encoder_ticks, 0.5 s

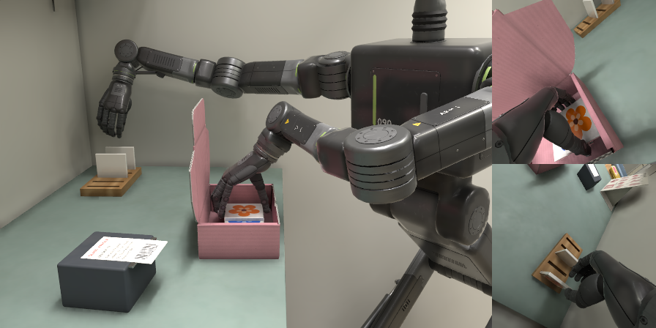R joints 79 72 -43 38 84 -93 -93, 426 -712 941, 2 -33 -95, 61 75 -25, 22, tips 15 28 125, 21 65 126, 4 65 126, -13 66 121, -27 68 109. L joints 79 -11 -92 97 41 -82 73, 335 -226 830, -3 2 -100, -80 60 4, 86, tips 15 8 124, 21 -94 126, 4 -92 126, -13 -91 121, -28 -92 108. Torso joints 234. Base. Camera 870 524 1200, -57 -78 -28, -81 59 -1
2946,2862,1564,2479,3005,987,994,22,15,28,125,21,65,126,4,65,126,-13,66,121,-27,68,109,2951,1923,996,3157,2516,1119,2883,86,15,8,124,21,-94,126,4,-92,126,-13,-91,121,-28,-92,108,234,0,0,2048

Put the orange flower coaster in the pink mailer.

2946,2862,1564,2478,3005,987,994,22,15,28,125,21,65,126,4,65,126,-13,66,121,-27,68,109,2951,1923,997,3157,2516,1119,2883,66,15,-9,126,21,-88,127,4,-89,126,-13,-89,121,-28,-91,109,234,0,0,2048
